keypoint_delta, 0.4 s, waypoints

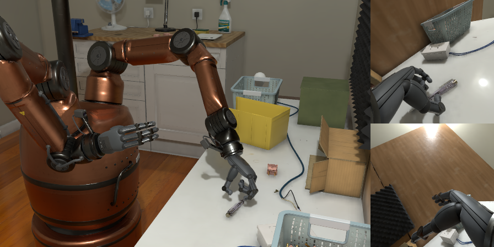R -93 327 856, 89 -16 44, 37 -31 -87, 81, tips 13 -10 103, 18 89 104, 3 90 105, -11 90 102. L 138 554 906, -23 91 -35, -83 1 56, 21, tips 13 -16 90, 14 -62 92, 5 -36 62, -8 -34 55. Camera 585, 0 35 94, 100 0 0

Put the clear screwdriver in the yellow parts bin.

R500500500 L498526488504499498497499503t500499500i500504498m500500499r500500500
